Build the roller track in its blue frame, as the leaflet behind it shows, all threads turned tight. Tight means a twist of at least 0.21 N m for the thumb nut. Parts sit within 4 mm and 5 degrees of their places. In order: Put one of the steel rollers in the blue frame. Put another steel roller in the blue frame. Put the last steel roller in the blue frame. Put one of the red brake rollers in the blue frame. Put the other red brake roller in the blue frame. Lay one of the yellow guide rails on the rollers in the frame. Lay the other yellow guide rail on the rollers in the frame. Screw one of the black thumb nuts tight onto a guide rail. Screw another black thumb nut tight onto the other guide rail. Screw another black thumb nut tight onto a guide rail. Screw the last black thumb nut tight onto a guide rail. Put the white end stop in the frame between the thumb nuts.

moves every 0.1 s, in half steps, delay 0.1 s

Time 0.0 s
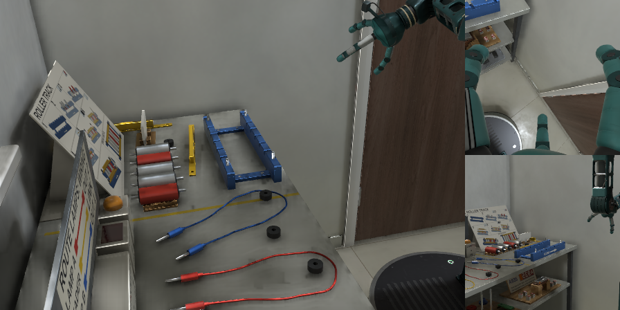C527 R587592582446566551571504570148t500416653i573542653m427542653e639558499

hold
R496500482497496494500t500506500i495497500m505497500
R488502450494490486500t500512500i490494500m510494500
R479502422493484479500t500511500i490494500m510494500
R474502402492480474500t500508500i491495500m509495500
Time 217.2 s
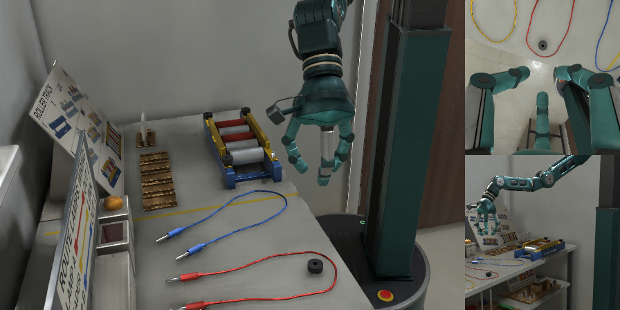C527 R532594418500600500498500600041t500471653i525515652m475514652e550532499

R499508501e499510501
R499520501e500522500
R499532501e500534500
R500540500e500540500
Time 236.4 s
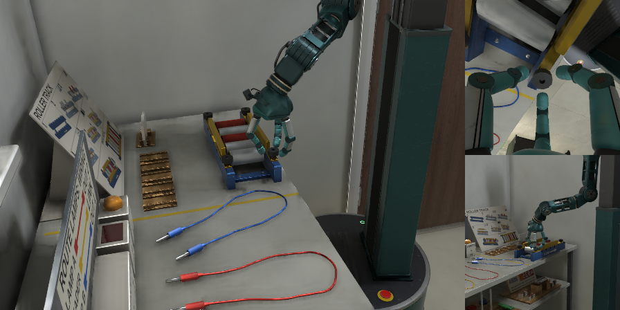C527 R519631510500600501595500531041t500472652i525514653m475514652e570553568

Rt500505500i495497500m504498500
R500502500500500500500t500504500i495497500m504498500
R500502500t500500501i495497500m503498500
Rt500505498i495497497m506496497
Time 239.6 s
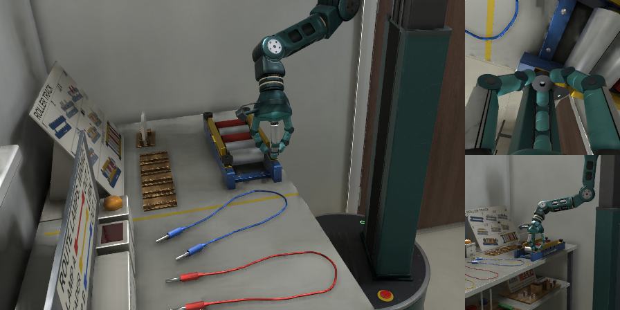C527 R519632510501600500505500600024t500480651i517510651m482510651e567553566

R500498500499552501500t500504498i496497498m505497498
R500498500499520501500t500499500i501500500m499500500
Ri501500500
R500498500500496500500t500498500i501501500m499501500
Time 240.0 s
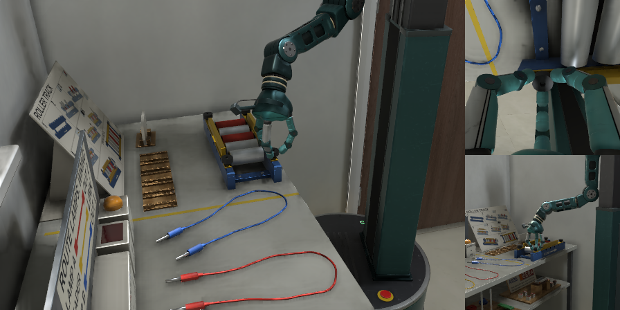C527 R519632510500600500537500593027t500479652i519511652m480511652e571553569

R501494499500464500500t500498500i502501500m499501500
R501488499500430500500t500494500i505503500m496502500
R500490497500408500500t500494501m495503500
R499496499500396500500t500495501i504503501
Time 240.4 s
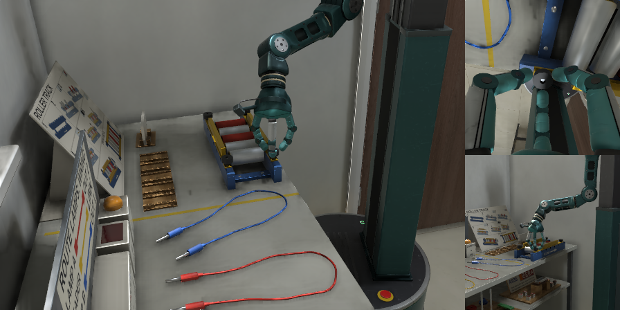C527 R519630510500600500494500600037t500473652i523513652m477514652e568553566

R499500499500390500500
R499500499501388499500t500498500
R500500500501388499500i501501500
R500500500501386499500
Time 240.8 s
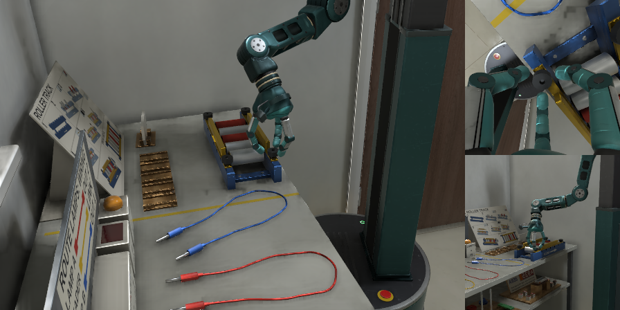C527 R519630509499600499430500571042t500470652i525514652m474515652e559552560

R500502500501386499500
R500502500503388500500
R503504500503388500500
R501504499503388500500
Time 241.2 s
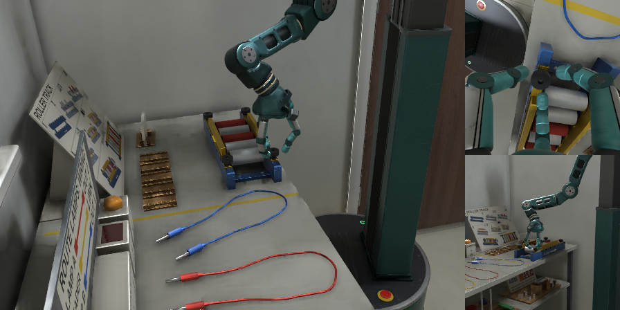C527 R519630509499600499400499495043t500470652i526515652m474515652e549548550

R501502499503388500500
R500500500503388500500
R501500501501388499500
R503500500500388500500
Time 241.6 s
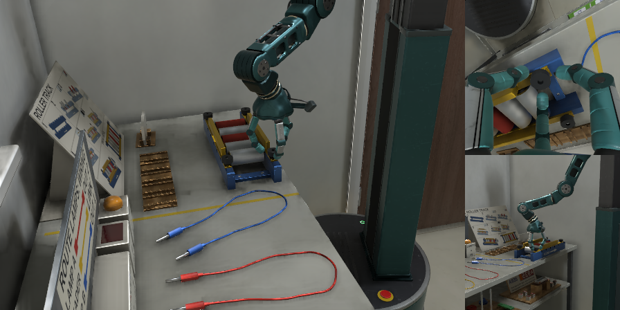C527 R519631509500600500437500422043t500470652i526515652m474515652e547545542

R503498500501388501500
R500494500501388501500
R501494501500388500500
R501496501500388500500
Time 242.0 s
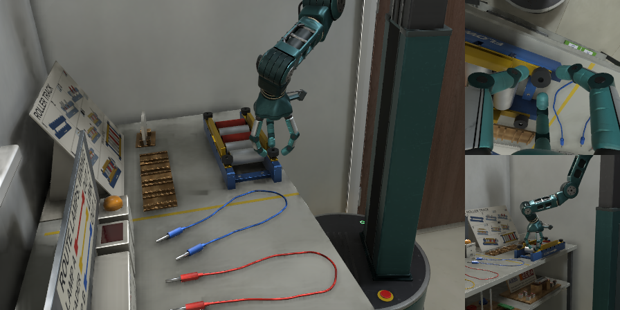C527 R519630509500600500516500401043t500470652i526515652m474515652e553547543

R501500501500388503500
R501500501499390501500
R501500501500390500500
R499500501499388501500
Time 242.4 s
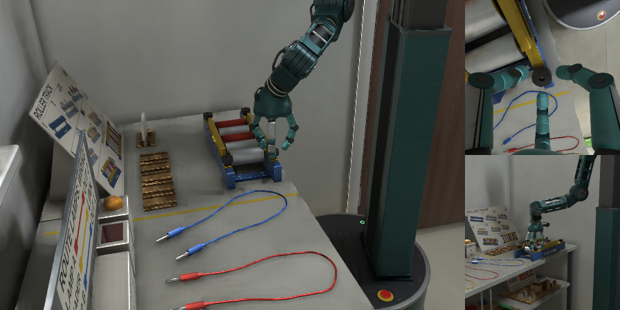C527 R519630510501600500584500446043t500470652i526515652m474515652e562551554

R501504501499390501500
R500508503499396501500
R500510503497414500500t500504500i496498500m503498500
R499508501497452500500t500510500i492495500m508495500
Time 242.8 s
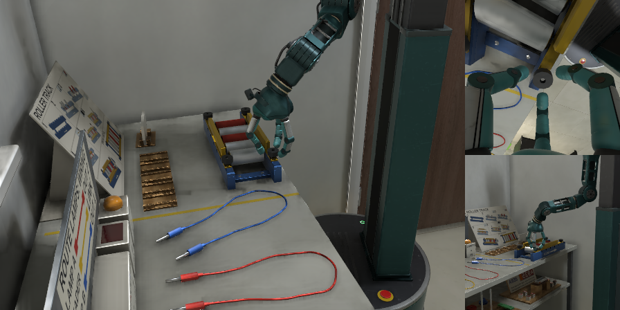C527 R519631510500600501596500528042t500471652i525515652m475515652e570553567

R499506501t500504499i494497498m506497498
R500504500499498499500t500501500i499500500m501500500
Rt500503500i497498500m499500500
Rt500508498i491495497m509495497
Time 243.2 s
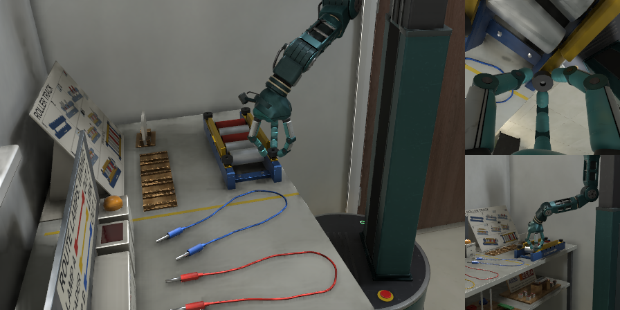C527 R519632510500600500594500535031t500476652i520512652m479512652e570553568

Rt500517493i480488489m521488489
Rt500518490i476486485m524486486
R500500500500516500500t500511495i485491492m515491493
R500500500500556500500t500509496i488493494m512493494
